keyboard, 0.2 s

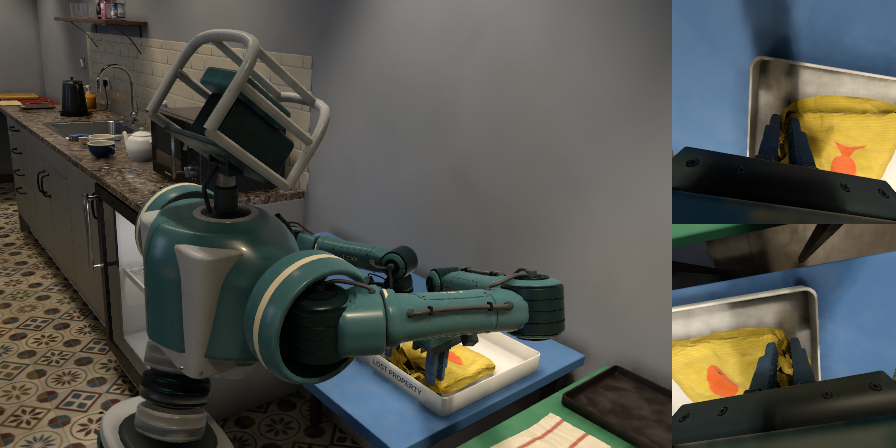R 237 660 1056, 0 100 2, -75 1 -66, 18. L 157 662 1160, 0 100 1, 84 -1 54, 12. Base. Camera 1507, 2 31 95, 100 -5 0

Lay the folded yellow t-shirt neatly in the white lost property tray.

R> a1 r6 L> a1 r6 x4
